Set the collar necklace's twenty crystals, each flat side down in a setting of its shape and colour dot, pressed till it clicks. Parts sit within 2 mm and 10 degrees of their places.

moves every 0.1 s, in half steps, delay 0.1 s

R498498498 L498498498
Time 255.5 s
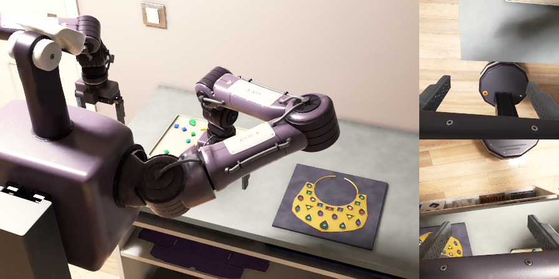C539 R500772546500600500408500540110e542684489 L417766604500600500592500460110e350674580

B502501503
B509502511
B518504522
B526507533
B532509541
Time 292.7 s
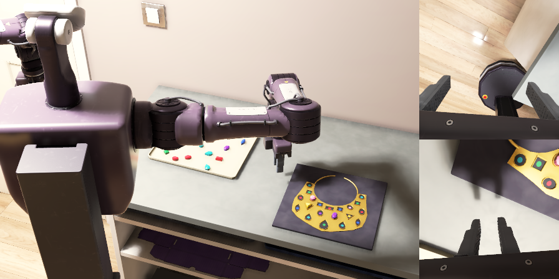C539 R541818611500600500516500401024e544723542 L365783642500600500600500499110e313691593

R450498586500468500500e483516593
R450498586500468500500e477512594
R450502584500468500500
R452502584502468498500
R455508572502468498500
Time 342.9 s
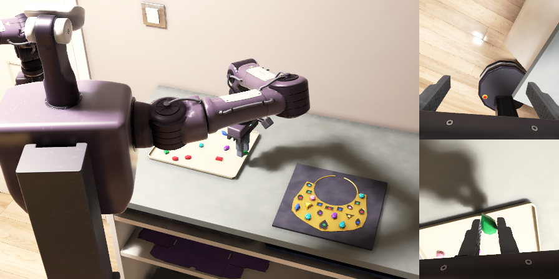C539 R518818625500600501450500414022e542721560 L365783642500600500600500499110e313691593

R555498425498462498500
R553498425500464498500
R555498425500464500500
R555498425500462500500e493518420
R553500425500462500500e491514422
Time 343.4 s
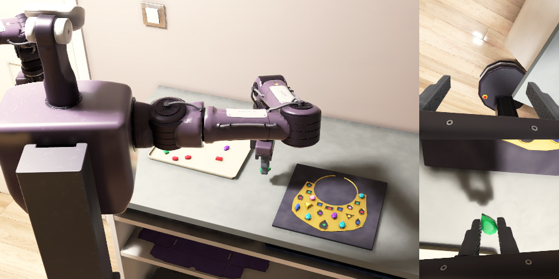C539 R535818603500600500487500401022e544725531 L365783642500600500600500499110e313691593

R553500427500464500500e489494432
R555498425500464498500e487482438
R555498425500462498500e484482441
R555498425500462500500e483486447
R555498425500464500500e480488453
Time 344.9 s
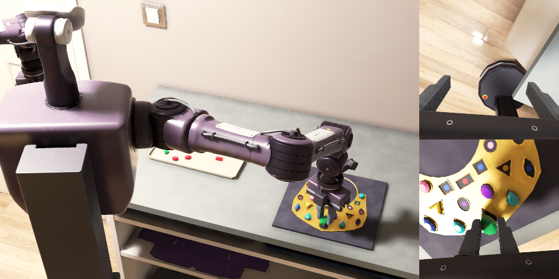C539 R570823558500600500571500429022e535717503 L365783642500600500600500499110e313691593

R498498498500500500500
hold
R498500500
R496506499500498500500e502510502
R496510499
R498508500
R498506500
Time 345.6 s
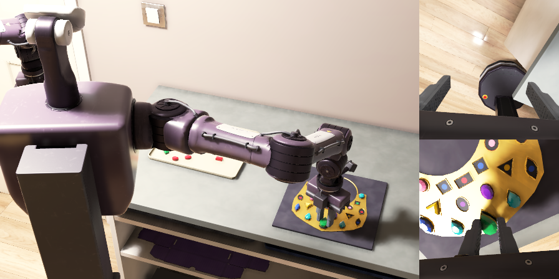C539 R570825557500600500572500430022e535719503 L365783642500600500600500500110e313691593

R498506498
R498506498
R496506497
R496512497
R496516497
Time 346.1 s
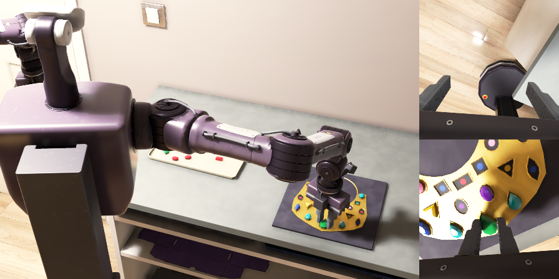C539 R570826557500600500572500430022e535719504 L365783642500600500600500499110e313691593

R498518500
hold
R498516498
R498510498
R498502498
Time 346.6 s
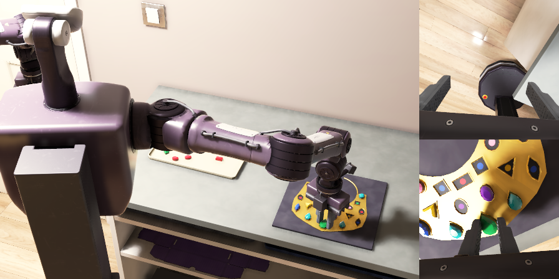C539 R570827557501600500572499430023e536719505 L365783642500600500600500499110e314691593

R498496498
R498492500
hold
R496492497
hold
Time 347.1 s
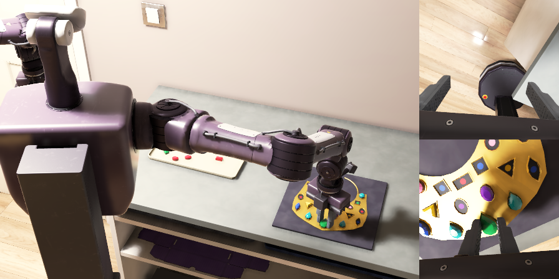C539 R570826558500600500572500430023e535718504 L365783642500600500600500499110e313691593

hold
hold
hold
R498500498
R498504500500500500510
R498502500500500500505
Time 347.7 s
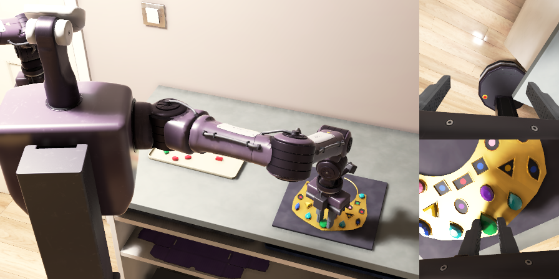C539 R570826557500600500572500430023e535718504 L365783642500600500600500499110e313691593

hold
R498498498
hold
hold
R496496497
R498486498
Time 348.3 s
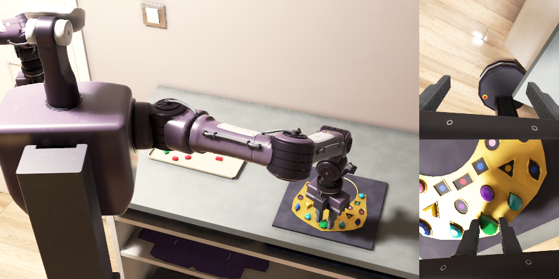C539 R570826558500600500572500430028e535718504 L365783642500600500600500500110e313691593

R496476499
R489474505
R480474511500502500497e497506494
R464478523500504500500
R448482537500506500500
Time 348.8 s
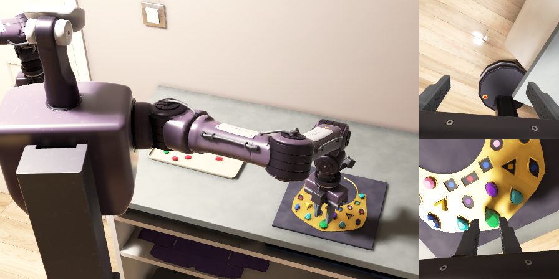C539 R568821559500600500571500430028e534718502 L365783642500600500600500499110e313691593

R430488551500506500500
R417492559500506500500
R412496562500506500500e519514535
R413498560500506500500e520516541
R413498560502506500500e523512552
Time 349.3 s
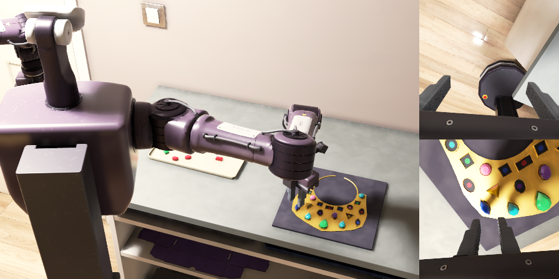C539 R549818573500600500567500426025e537720507 L365783642500600500600500500110e313691593

R413498560e523510564
R412498562500504500500e526510576
R412498562500506500500
R412498562500506502500
R413498560500506502500
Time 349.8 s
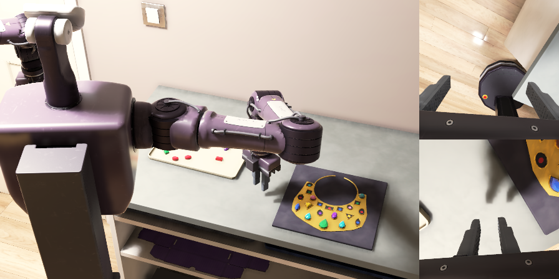C539 R525818591501600500563500423025e543722525 L365783642500600500600500499110e313691593

R413498560500506500500
R413498560500506500500
R413498560500506500500
R412498562502506500500
R412498562502506500500e468500611
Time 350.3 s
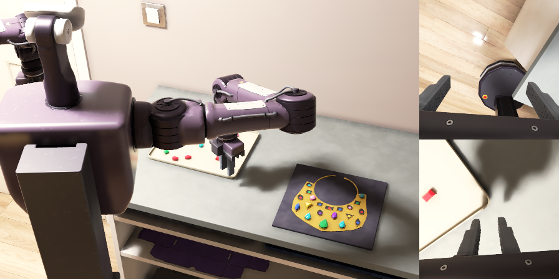C539 R501818609500600499559499419025e543724554 L365783642500600500600500500110e313691593

R415498561500506500500e458498609
R415496561500506500500e449502604
R412498562e444506595
R412502562502504500500e432506593
R415504559502506500500
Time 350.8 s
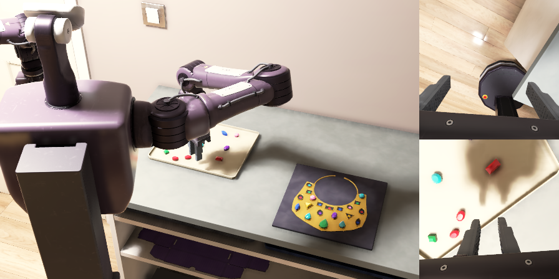C539 R477818626500600500555500416025e531725583 L365783642500600500600500500110e313691593

R426508552500506500500
R437514544500506500500
R453518534502506500500
R466520524502504500500
R480518513
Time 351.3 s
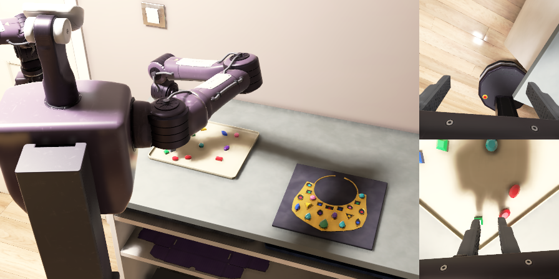C539 R458822640500600500550499413025e514728600 L365783642500600500600500500110e313691593

R489514505500502500500
R496506501
hold
R500498498
hold
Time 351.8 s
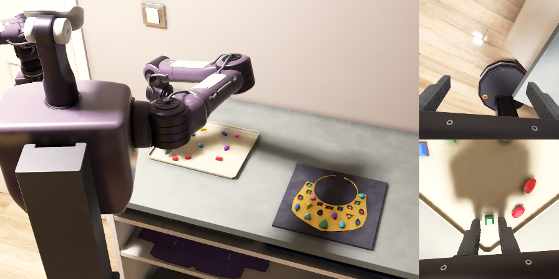C539 R455825643501600500548499412025e510730602 L365783642500600500600500499110e313691593

hold
hold
R502498498
R504500499
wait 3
R500504498
R500510498
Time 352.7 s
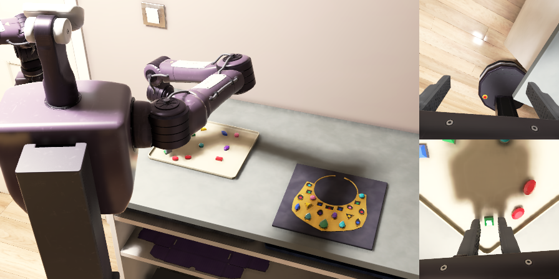C539 R455825643500600500548499412025e510730602 L365783642500600500600500499110e313691593

R501512496
R501508496
hold
hold
R500498498502500500475
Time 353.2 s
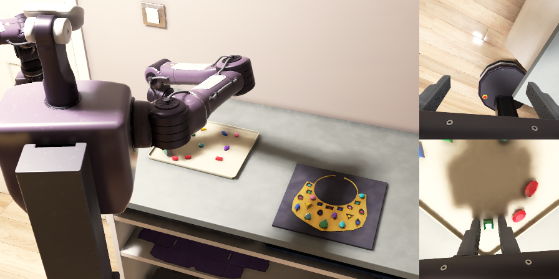C539 R455828643501600500548499412025e510731602 L365783642500600500600500499110e313691593

hold
hold
hold
hold
hold
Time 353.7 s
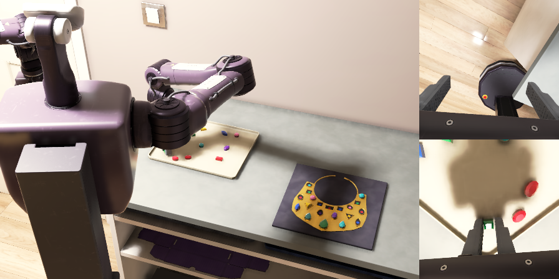C539 R455828643500600500548500412013e510731602 L365783642500600500600500499110e313691593

R500498498
R500486498
R500474498
R509468493500498500500
R522468489500494500500
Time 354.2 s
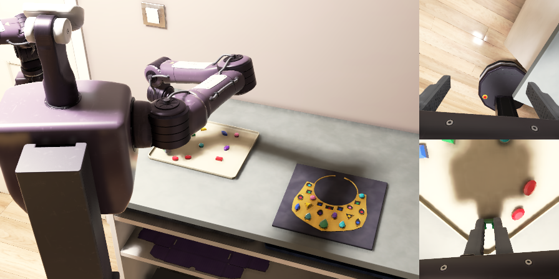C539 R455825643500600501548500412013e511730602 L365783642500600500600500500110e313691593

R539474479500490502500
R559480470498488500500
R578486463498488500500e555480451
R591490456500488500500
R597494453500488500500
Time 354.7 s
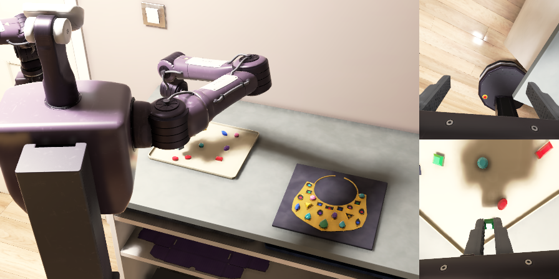C539 R468819637500600500556500417013e522725593 L365783642500600500600500499110e313691593

R598498451500488500500
R597500453500488500500
R595500455500488500500
R595498455500488500500
R596498453500488498500
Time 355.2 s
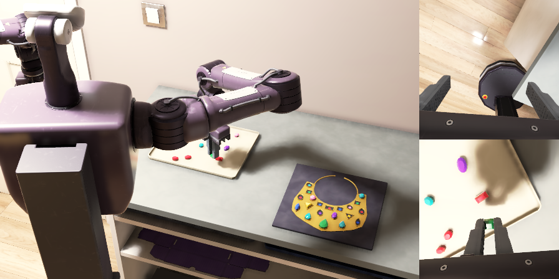C539 R496818624499600500565501424013e538724569 L365783642500600500600500499110e313691593

R597498453500488498500
R596500453498488500500
R595500455498488500500
R595498455500486498500
R596498453500486498500
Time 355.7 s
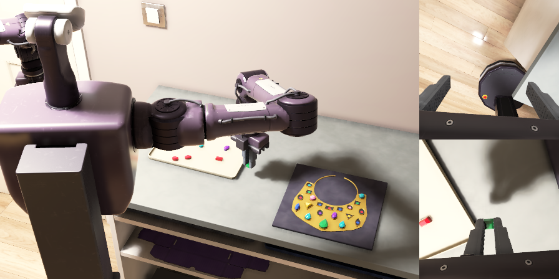C539 R523819612500600500574500432013e544724546 L365783642500600500600500499110e313691593

R596498453500488500500
R595498455500488500500
R595498455500488500500
R595498455500488498500e496504469 Le503500505
R595498455500488498500
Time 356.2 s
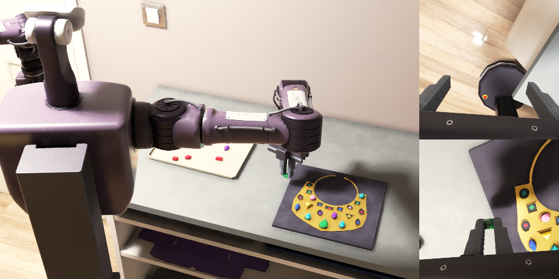C539 R550819600499600500581500442013e544722531 L365783642500600500600500499110e313691593

R595498455500488500500
R594498453500488500500
R595500455500486498500
R593502455500486498500
R583504459500488498500
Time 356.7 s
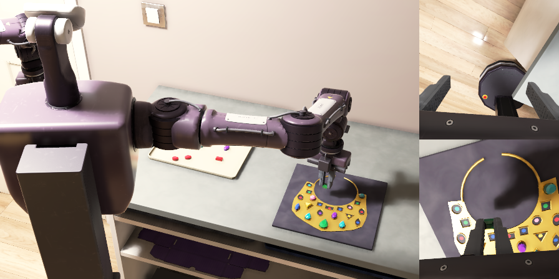C539 R577819587499600500588500452013e543722528 L365783642500600500600500499110e313691593

R570508465500488498500
R552510473500488498500
R535512481500490498500
R522510489500494500500
R511508491500496500500
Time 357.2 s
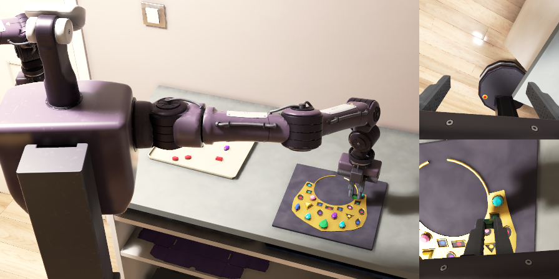C539 R595822579500600500593500462013e544722533 L365783642500600500600500499110e313691593

hold
hold
hold
hold
R498498500
